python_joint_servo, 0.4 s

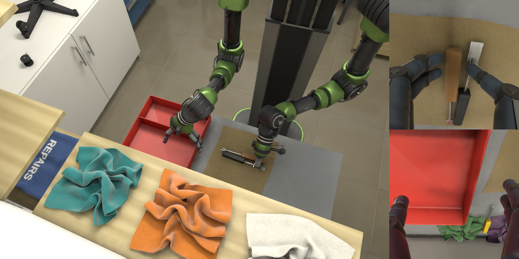R joints 0 -7 122 -38 -93 -102, 461 -289 126, 24 2 -97, -13 99 -1, 126, tips 0 -75 146, 12 74 147, -12 74 147. L joints -43 -12 111 -28 -70 -135, 377 14 32, 0 0 -100, 100 -1 0, 31, tips 0 25 145, 12 -23 147, -12 -24 146. Torso joints 671. Base. Camera 891 22 1183, -42 -24 -88, -37 93 -8
right.servo_j([0.005, -0.128, 2.123, -0.671, -1.626, -1.786])
right.gripper.move(0.126)
right.move_thumb(0.000, -0.075, 0.146)
right.move_index(0.012, 0.074, 0.147)
right.move_middle(-0.012, 0.074, 0.147)
left.servo_j([-0.742, -0.203, 1.934, -0.481, -1.215, -2.358])
left.gripper.move(0.031)
left.move_thumb(0.000, 0.025, 0.145)
left.move_index(0.012, -0.023, 0.147)
left.move_middle(-0.012, -0.024, 0.146)
torso.move(0.671)
base.move(0.000, 0.000, 0.000)

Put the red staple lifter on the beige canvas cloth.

right.servo_j([0.006, -0.127, 2.122, -0.671, -1.626, -1.786])
left.servo_j([-0.730, -0.132, 1.953, -0.573, -1.344, -2.218])
left.gripper.move(0.040)
left.move_thumb(0.000, 0.030, 0.145)
left.move_index(0.012, -0.028, 0.146)
left.move_middle(-0.012, -0.028, 0.146)
